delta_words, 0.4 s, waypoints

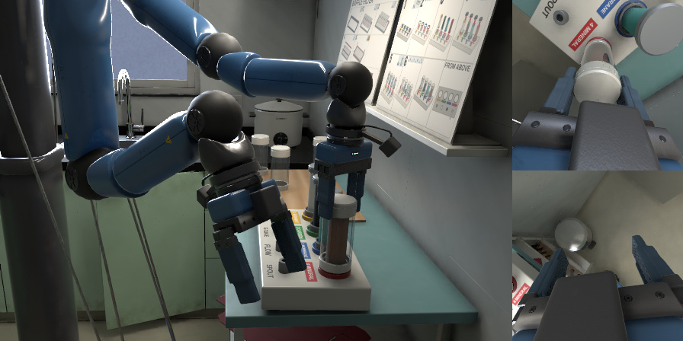R 29 308 546, 36 88 -30, -63 0 -78, 94. L 159 303 793, 0 100 0, 82 0 58, 60. Base. Camera 486, 1 28 96, 100 -2 0

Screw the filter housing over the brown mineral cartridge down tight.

R right 0 L right 0 cw 3 close 9 B500499500
